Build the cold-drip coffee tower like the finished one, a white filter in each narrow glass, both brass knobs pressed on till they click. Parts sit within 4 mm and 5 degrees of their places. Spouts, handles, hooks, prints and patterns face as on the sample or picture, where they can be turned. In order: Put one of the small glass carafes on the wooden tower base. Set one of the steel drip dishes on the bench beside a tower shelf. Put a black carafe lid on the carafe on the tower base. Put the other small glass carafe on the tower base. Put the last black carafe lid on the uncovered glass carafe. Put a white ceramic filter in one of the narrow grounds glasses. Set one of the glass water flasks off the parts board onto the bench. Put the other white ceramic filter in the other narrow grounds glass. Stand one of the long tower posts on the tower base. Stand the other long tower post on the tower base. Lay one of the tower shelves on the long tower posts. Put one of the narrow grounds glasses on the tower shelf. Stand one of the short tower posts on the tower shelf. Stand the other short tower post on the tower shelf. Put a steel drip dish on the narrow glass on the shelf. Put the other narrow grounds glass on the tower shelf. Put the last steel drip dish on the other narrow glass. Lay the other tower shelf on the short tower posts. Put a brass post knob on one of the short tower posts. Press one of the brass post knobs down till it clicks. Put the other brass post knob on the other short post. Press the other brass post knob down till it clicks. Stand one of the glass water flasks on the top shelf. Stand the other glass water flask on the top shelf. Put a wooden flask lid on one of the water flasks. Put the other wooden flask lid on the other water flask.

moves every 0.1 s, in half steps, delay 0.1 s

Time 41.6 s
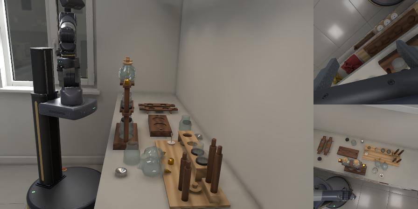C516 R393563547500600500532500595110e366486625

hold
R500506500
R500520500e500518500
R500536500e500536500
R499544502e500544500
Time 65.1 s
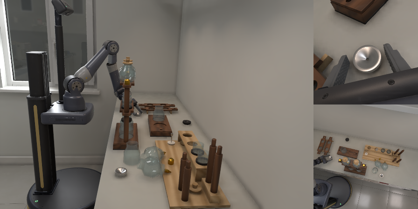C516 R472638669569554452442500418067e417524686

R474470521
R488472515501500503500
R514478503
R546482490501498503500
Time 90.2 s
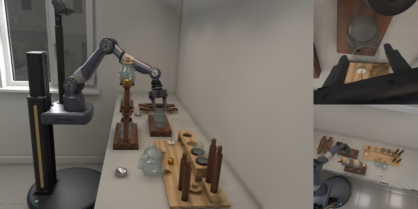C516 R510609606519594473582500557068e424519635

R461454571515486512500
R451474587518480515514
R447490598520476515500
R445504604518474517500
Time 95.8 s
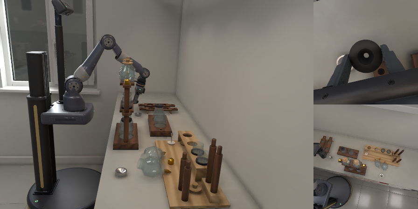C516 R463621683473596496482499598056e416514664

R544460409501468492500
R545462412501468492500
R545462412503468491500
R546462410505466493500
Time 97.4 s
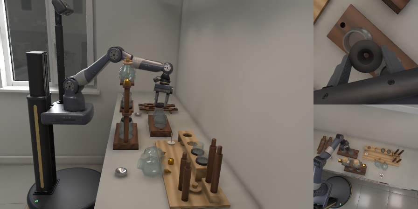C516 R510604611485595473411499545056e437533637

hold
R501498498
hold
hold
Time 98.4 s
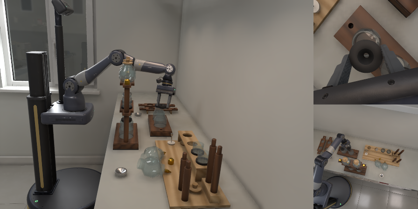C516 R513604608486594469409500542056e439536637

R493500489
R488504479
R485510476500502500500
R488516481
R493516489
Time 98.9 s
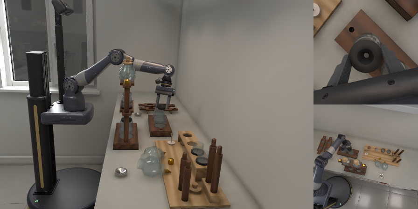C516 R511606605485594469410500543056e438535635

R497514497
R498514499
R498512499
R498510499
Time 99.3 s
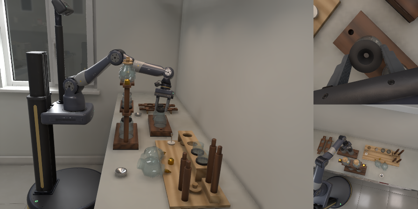C516 R511609604485594469410500543056e438535634

R497508501
R497506501
hold
hold
R497506501500500500517
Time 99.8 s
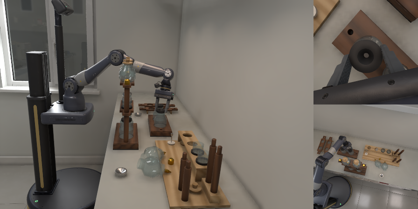C516 R511611603485594469410500543056e438536634

hold
hold
hold
R498496499
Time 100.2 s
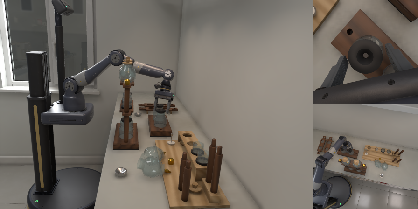C516 R511612604485594469410500543073e438536634

hold
R499490502
R502478507
R504462514500498500500
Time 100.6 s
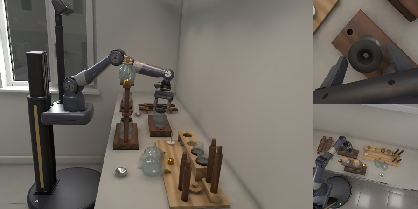C516 R511611604485594469410500543073e438536634

R502448524
R497446539504496499500
R485456556508492496500
R474462576510488495464
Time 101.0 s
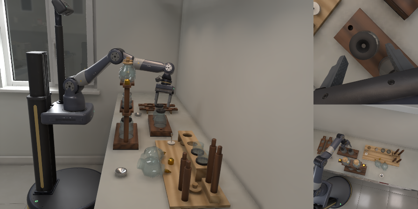C516 R511601609486594470409500541073e437533637

R467462588513484494500
R465462594517484495500
R463464593517484495500
R464466591514484496500
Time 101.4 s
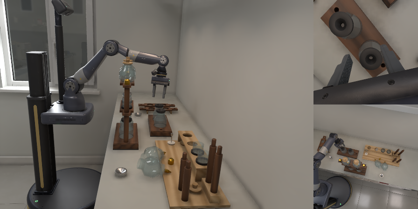C516 R505593627493597478405500531051e427520644

R467466584514486496500
R475472567511488498500
R482480547509492499500
R489490526506496500500
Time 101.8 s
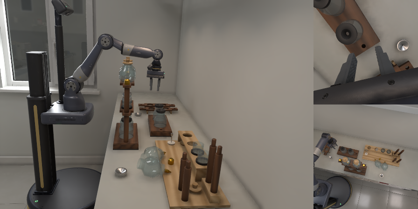C516 R498587645497599486402500521037e417513649

hold
hold
hold
hold
hold
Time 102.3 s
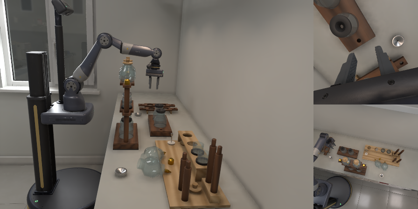C516 R497586649498599489402500519037e416512650

R497498497
hold
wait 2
R498494499
R498482499e500484500
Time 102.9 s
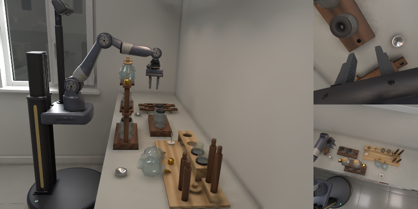C516 R497585648497599489402500519037e416512649

R498466499e500466500
R498452499e500456500
R498446499e498456499
R498450499e498458499
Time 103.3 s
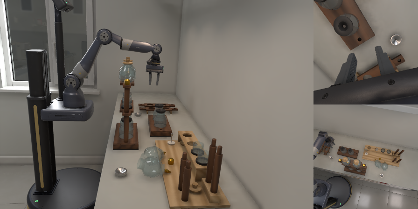C516 R497577649497599489402500519037e416506649

R499458497e500460500
R499460497e500458500
R498462499e500458500
R498472499e502460501
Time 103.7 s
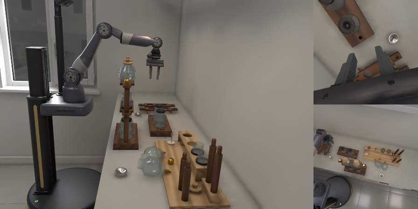C516 R497568648498599489402500519037e416496649

R498486499
hold
hold
hold
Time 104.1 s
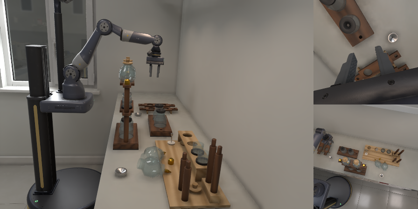C516 R497565649497599489402500519037e416491649

hold
hold
B500497500
B500491500
B500484501
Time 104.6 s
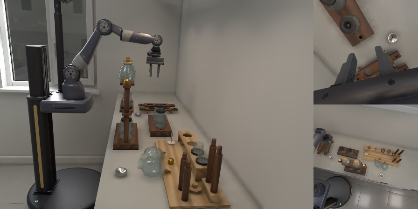C516 R497565648498599489402500519037e416491649

B500478501
B500472500
B500466500
B500461500
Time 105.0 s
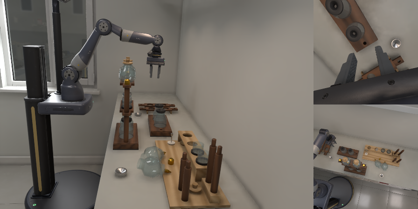C516 R498565638498599489402500519037e417491640

B500455500
B500451500
B500445501
B500441501
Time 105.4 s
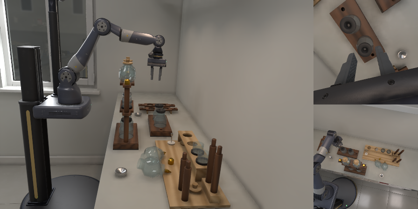C516 R500565618498599489402500519037e419491621

B500437501
B500435500
B500433500
B500431501
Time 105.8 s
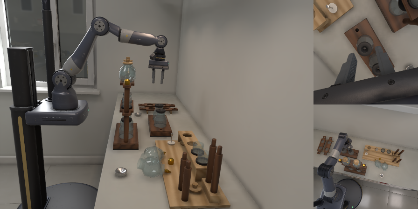C516 R503565594498599489402500519037e422491594

B500429501
B500427500
B500426500
B500427501
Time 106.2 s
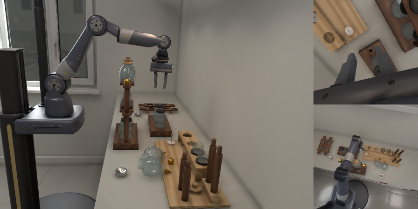C516 R507565559498599489402500518037e425491564

B500428501
B500428501
B500430500
B500434500
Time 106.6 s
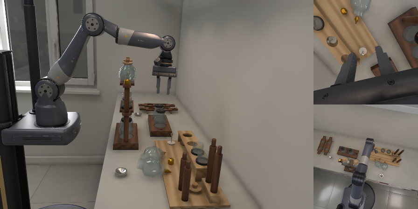C516 R510565528498599489402500518037e429491532

B500436501
B500439501
B500444500
B500448500
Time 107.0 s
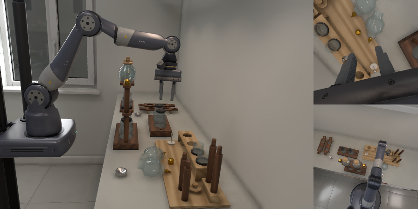C516 R513565501498599489402500518037e432491505

B500453501
B500457501
B500463500
B500469500
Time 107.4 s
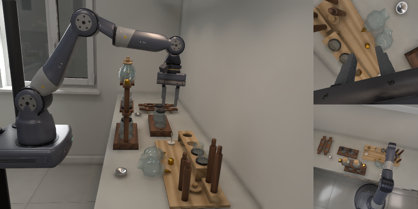C516 R516565481498599489402500518037e434491484

B500475500
B500481500
B500487500
B500493500
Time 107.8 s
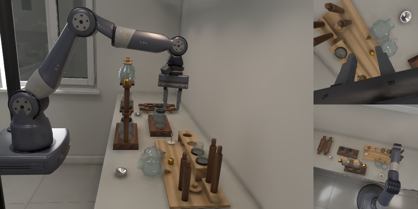C516 R517565471498599489402500518037e435491472

hold
hold
hold
hold
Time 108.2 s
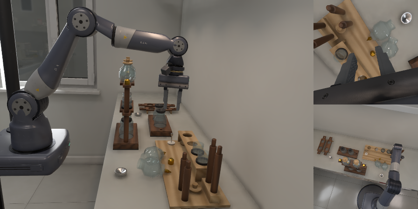C516 R517565471498599489402500518037e436491471

R498500499
R499506510
R502514526503498499500
R505526546504494499500
R507538564506494500500
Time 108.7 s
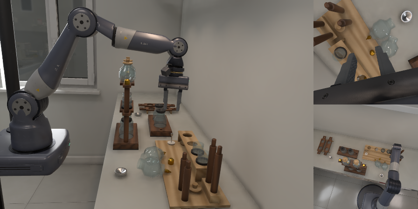C516 R517567473498599490402500517037e436492472

R507546577507494498500
R509548584507492498500
R510550588507492498500
R509552590509492499500
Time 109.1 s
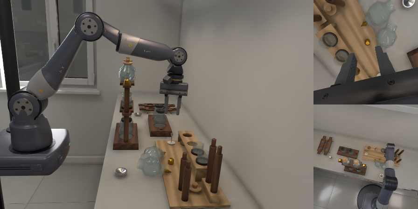C516 R519576489499600494401500512037e440495478

R510550588509492499500
R510550586509492499500
R508550585509492499500
R510552588509490499500
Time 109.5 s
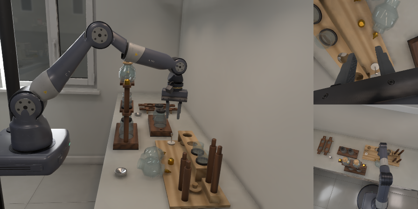C516 R522588509499600500400499506037e446502486

R510550588509490499500
R508550585509492499500
R508550585509492499500
R508550585509492499500
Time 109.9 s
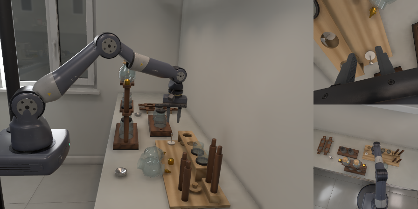C516 R524599528499600506400499499037e451512495

R509544579507494498500
R506538568506494500500
R504528548
R502518530504496499500
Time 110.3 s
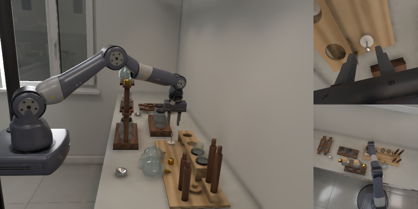C516 R526610546499599510400500494037e456524503

R502506513
hold
hold
hold
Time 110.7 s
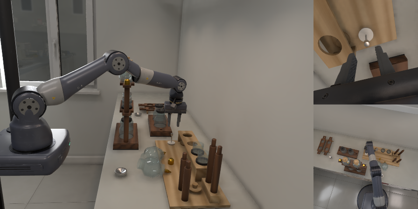C516 R527612551499599512400500492037e457528506

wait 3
R497496497
hold
R499498497
hold
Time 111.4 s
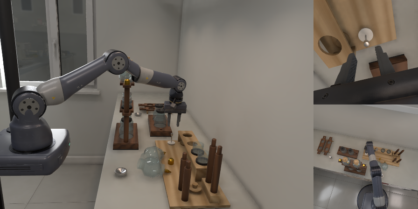C516 R527612550499599512400500492037e456528505

R499500497
R498512499
R496530501
R494548504500502500500
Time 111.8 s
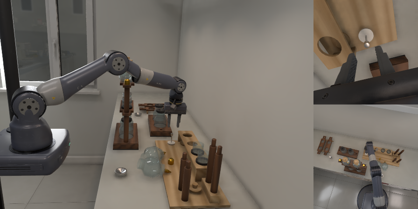C516 R527614550499599512400500492037e457528506

R495556507
R496544505
R497528501501500498463
R498512499
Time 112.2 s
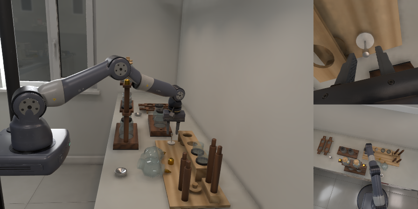C516 R526625552499599512400500493036e458534507

R498504499500500500500
hold
hold
hold
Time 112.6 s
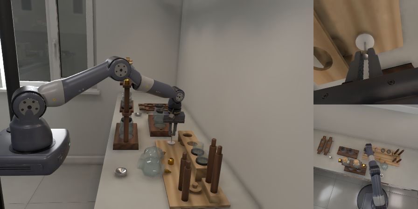C516 R526626552499599512400500493011e459535508

R499484497
R499468496
R501446485500504500500
R504432472500512500500
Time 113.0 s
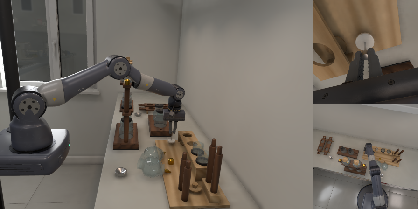C516 R526622552499599512400500493011e458533507

R507428449498522499500
R511434432498530499500
R515442420499534502500
R517446415499536502500
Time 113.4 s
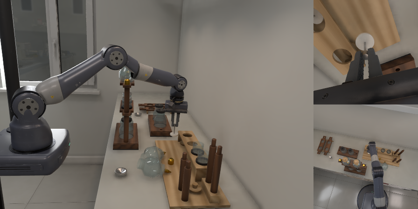C516 R529608540502599511401500511011e456522501

R517454415497534501500
R517458413498536499500
R519466409500536500500
R521470408500536500500
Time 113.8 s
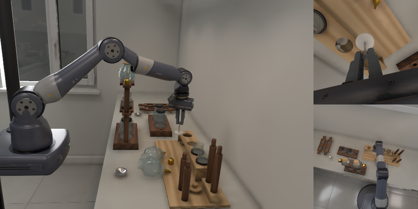C516 R532599524503599510406500534011e454515492

R524478407500536500500
R524484407501534498500
R523490409501532498500
R521494421501528498500
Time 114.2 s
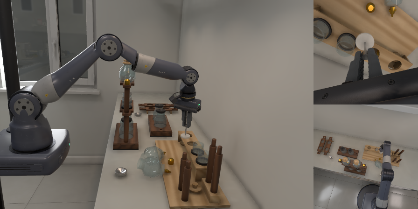C516 R538594502507599509420500560011e455512482

R517498440501522498500
R509500461500514500500
R504498482500506500500
R500498494
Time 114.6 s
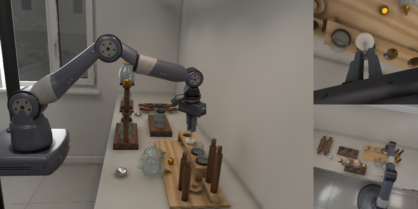C516 R542594491508599509429500571011e456512476

hold
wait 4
R497498501
hold
hold
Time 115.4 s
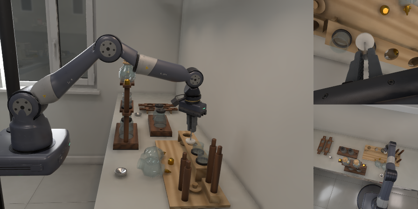C516 R542594491509599509430500571011e456512476

hold
R508500488
R521502476
R535504461
R544506454
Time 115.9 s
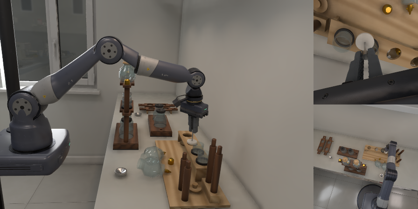C516 R543594489509599508430500571011e458514475

R544506454501502498500
R537508462
R521512477
R508518490
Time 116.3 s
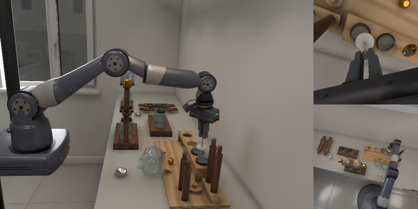C516 R553596479509599509430500572011e465525470

R501518498
R498518499
R498524499
R498532499
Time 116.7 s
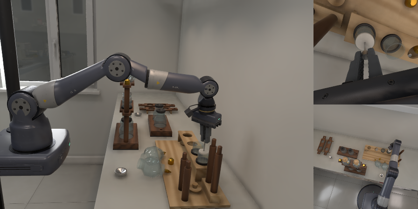C516 R555600478509599509430500572011e466528470

R498538499
R498538499
R496536499
R498536499
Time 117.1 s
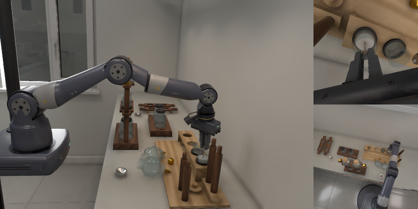C516 R555607478509599509430500572011e467531470

R498536499
R498532499
R496522499
R498512499
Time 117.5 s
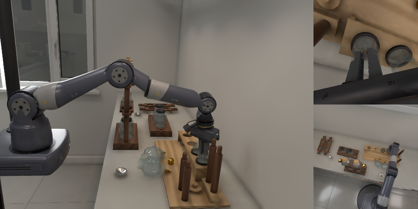C516 R555615478509599509430500572011e468534470

R498506499
hold
hold
R498506499500500500510
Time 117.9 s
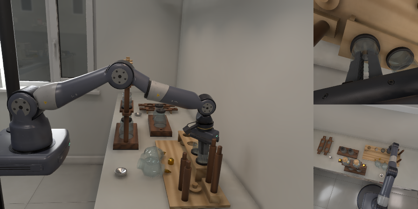C516 R555617478509599508430500572011e469535470

R498506499500500500504
R498498499
R498478499
R498458499
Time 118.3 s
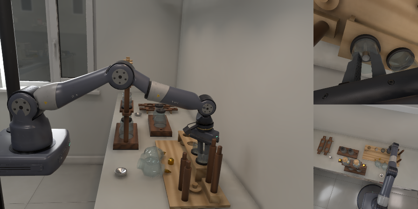C516 R555618478509599508430500572019e469535470

R496442499500500500494
R489444502
R477460507
R459480513501498498500
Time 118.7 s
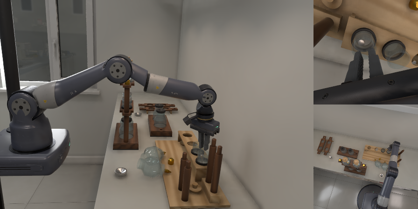C516 R553607479509599508430500572013e467530470

R438498521
R418510529503498499540
R408514534503498499540
R404514532503498499540
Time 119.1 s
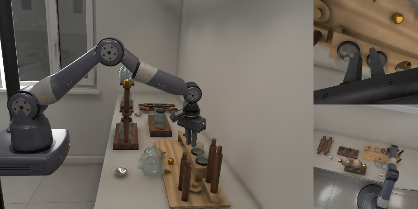C516 R539607484510599510429500571021e459515472

R402516534503498499540
R400516533503498499540
R402516534503498499540
R403516534503498499540
